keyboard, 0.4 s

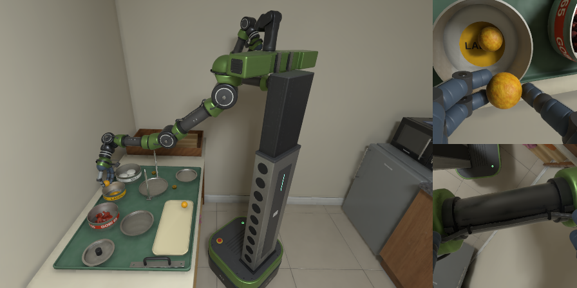R 237 183 1382, 0 100 0, -66 0 75, 126, tips 0 -75 146, 12 74 147, -12 74 147. L -588 763 920, -3 98 -20, -16 -21 -97, 27, tips 0 23 145, 12 -21 147, -12 -21 147. Base. Camera 1697, 2 48 88, 100 -3 0

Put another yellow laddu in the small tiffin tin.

L> d1 f11 w1 i1 e1 j7 x15
